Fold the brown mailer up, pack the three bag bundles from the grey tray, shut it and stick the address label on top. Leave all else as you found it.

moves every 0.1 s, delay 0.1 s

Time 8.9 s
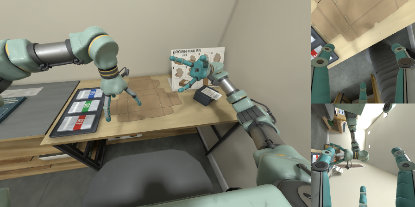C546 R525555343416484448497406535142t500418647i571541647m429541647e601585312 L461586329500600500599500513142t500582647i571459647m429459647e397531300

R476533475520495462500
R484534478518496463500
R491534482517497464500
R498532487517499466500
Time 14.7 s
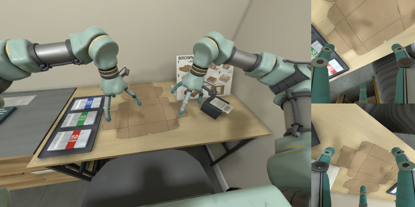C545 R535591340486599498402486487142t500418647i571541647m429541647e606547314 L461586329500600500599500513142t500582647i571459647m429459647e397531300

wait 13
R500501502t500505500i496498500m504498500 L501501501500497500500t500495500i495503500m505503500
R500505506t500512500i490494500m510494500 L502504505500493500500t500488500i489506500m511506500
R501509511i490494500m510494500 L504509509500488500500t500488500i490506500m510506500
R501512515500500501500t500510500i491495500m509495500 L504512512500485500500t500490500i491505500m509505500
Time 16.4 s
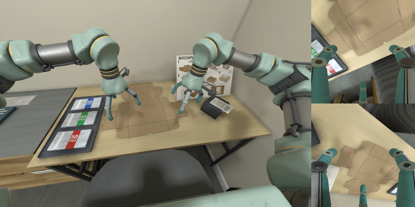C545 R535592342486599498402486487127t500428647i562536647m438536647e606548315 L462588331500600500598500520126t500572647i562464647m438464647e398533301

R502513517t500506500i491495500m509495500 L505513513500483500500t500494500i490506500m509506500
R501513518t500505500i491495500m509495500 L505513514501483500500t500495500i490506500m510506500
R501514517500500501500t500505500i491495500m509495500 L506513514501483500500t500495500i491506500m510505500
R501514517t500506500i491495500m509495500 L506513514501483500500t500494500i490506500m510505500
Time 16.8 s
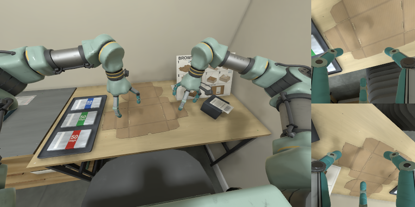C546 R536597349485599497402485488107t500436647i552530647m448530647e605551315 L464593336500600500592500539105t500564647i551471647m449471647e401536304

R501516517t500507500i491494500m509495500 L505514513500483500500t500493500i491505500m509505500
R501516518501500501500t500508500i491494500m509494500 L505514513500483500500t500492500i496502500m504502500
R501517517t500508499i490494498m510494498 L505516513500483500500t500491500i497501500m503502500
R502516516t500508500i490494494m510494494 L505516514500482500500t500491500
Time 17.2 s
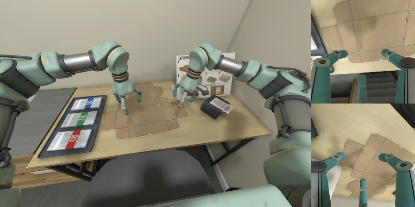C546 R536604356484599498402483487080t500446647i540522646m460523646e603554316 L466599342500600500580500560086t500553647i543475647m457475647e404541307

R501516513t500508500i489494490m511494490 L506517513500483500500t500498500i491505499m509506499
R501515513500500501500t500508500i489494488m511494488 L505518513501483500500i499501500m501501500
R500515512t500512494i496498494m504498494 L505518513501483500500t500496499i496502499m504502499
R501516512t500512490i497498495m503498495 L505519513501483500500t500497500i503498500m497498500
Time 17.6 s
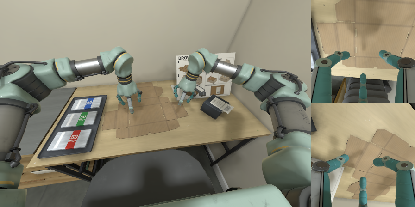C546 R537610360483598497402483487057t500456646i528516635m472516635e601557317 L468605346500600500568500574079t500551647i540477647m460477647e408546309

R500517512t500511488i498499498m502499498 L505519514500484500500
R501518513t500510494i497499498m503498498 L505521513500484500500
R501518513501500501500t500508501i490495495m510495495 L505521513501484500500i502499500m498499500
R501518513t500499502i499500500m501500500 L505522513501483500500
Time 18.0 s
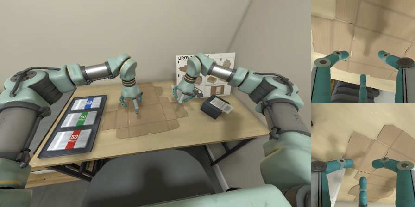C546 R537616365482598497402482487042t500470636i525515632m475514632e599561318 L470612352500600500552501585080t500549647i541476646m459476646e412552311

R501518512t500499496 L505522513501483500500
R500518512t500500496i502501501m498501501 L505522513500483500500
R501518512500500500500t500500498i502501501m498501501 L505522513500484500500
R500517512t500501499 L505520512501485500500
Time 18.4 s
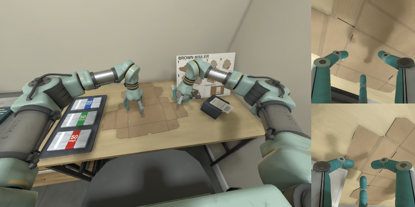C546 R538623370482598498403481487043t500469634i525514632m475515632e597564320 L472620357500600499533501594081t500549647i542476646m458476646e417558313

R500511508 L503514508501489500500
Rm499500500
Ri501500500
hold
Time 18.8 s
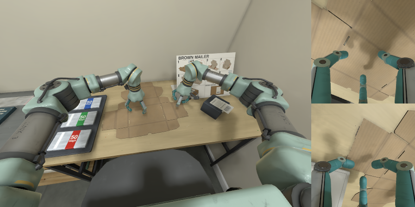C546 R538626372481598497403481487044t500470633i526515633m474515633e595566320 L473624359500600500524500597081t500549647i542476646m458476646e419561313

hold
L499499499
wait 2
L498498498
hold
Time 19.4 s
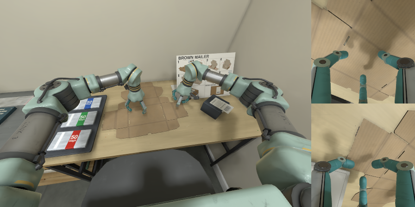C546 R538626372481598497403481487044t500470633i526515633m474515633e595566320 L473624359500600500524500597081t500549647i542476646m458476646e419561313

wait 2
L500498499
hold
L500501499
L500506498
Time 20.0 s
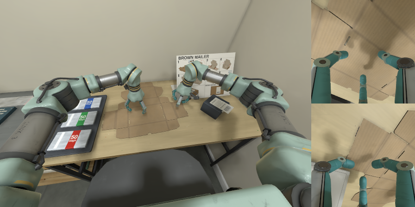C546 R538626372481598497403481487044t500470633i526515633m474515633e595566320 L472624359500600500524500597081t500549647i542476646m458476646e419561313

L500512498
L500517499
L500517499
L500516499
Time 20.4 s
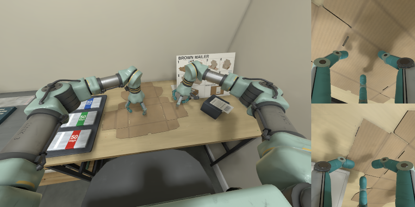C546 R538626372481598498403481487044t500470633i526515633m474515633e595566320 L473629359500600500524500597081t500549647i542476646m458476646e419564313

L499511498
hold
L500504497
L504504494
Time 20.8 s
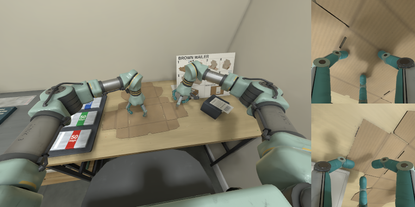C545 R538626372481598498403481487044t500470633i526515633m474515633e595566321 L473631359500600500524500597081t500549647i542476646m458476646e419565314

L508504489500501500500i500500501e503508500
L513504483500502500500t500500499m499500501e504510500
L517504479500503500500i497499501m497499501
L520504477m496498502
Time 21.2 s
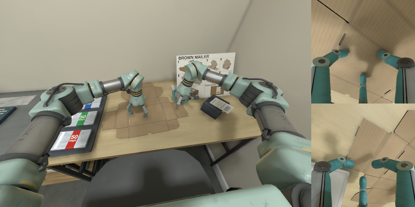C546 R538626372482598497403481487044t500470633i526515633m474515633e595566320 L476631356499600501525500597080t500549646i546477646m461478646e420566313

L520504476500502499500i494498501m494496502
L520504476500502499500t500500501m493495502
L519505477499503499500i494498501m491494502
L518505479i494498500m491494501
